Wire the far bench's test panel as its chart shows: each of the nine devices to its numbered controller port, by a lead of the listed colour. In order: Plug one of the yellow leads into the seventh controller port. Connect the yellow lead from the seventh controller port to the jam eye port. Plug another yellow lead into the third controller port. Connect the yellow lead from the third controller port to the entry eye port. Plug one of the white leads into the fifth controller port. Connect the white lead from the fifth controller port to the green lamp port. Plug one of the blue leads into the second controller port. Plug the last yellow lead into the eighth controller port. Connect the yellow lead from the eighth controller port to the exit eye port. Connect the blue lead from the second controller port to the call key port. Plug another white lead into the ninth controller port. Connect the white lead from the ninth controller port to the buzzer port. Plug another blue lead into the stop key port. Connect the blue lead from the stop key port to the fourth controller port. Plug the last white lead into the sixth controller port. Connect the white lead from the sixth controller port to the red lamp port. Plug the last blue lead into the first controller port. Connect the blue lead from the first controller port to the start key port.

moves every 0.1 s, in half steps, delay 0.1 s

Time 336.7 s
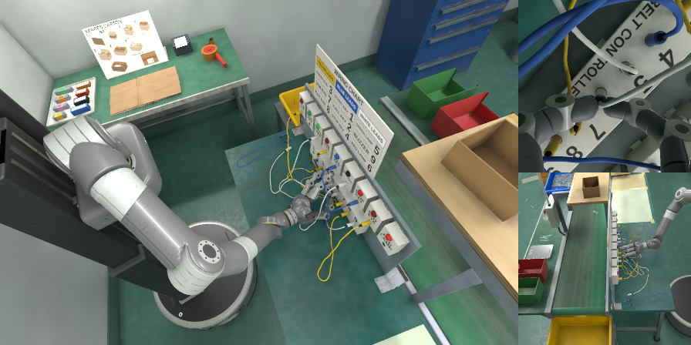C556 R545738370586513550477423560004t500481660i530595676m500509663r470594677e451651286

R508498499
R504498499
hold
hold
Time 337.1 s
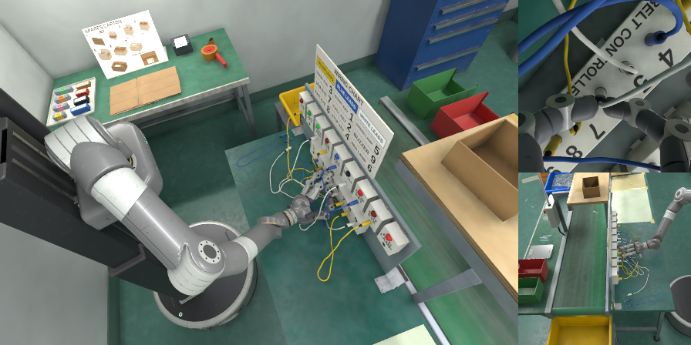C556 R545738370586513550477423560004t500481660i530595676m500508663r470594677e451651286

R507498502t500521486i500501500m500469475r500501499
R509498501t500515491i500510495m500480484r500511494
R507498502t500504496i500522488m500498494r500520489
R504498500t500499498i500522487m500509497r500521488
R497498497t500498498i500516489m500510497r500516489
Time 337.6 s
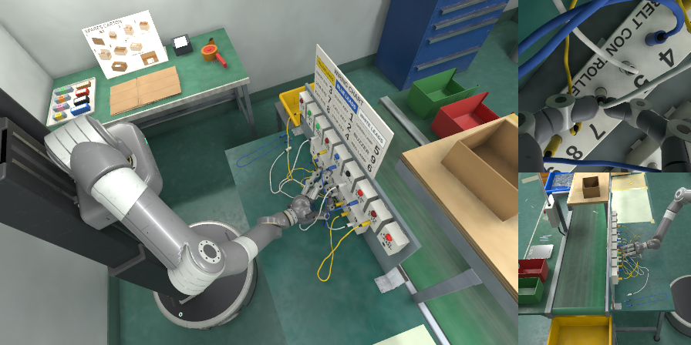C556 R545738370586513549477423560004t500482659i530609669m500510661r470607670e451651286

R488498496t500497499i500512490m500510499r500515488
Rm500505500r500512490
R496500500t500498500m500501501r500511490
Rt500498500r500506494
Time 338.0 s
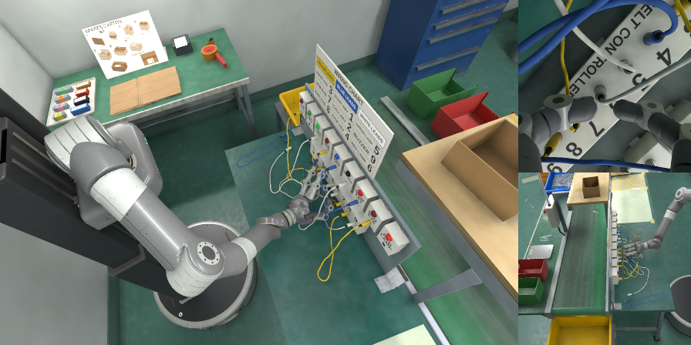C556 R544738370586513549477424560016t500480657i530623658m500519659r470624657e450651285

Rr500504496
hold
R497500499r500501499
R483498496501500502500r500500501
R467494493502498506500t500500501r500499502e483490477
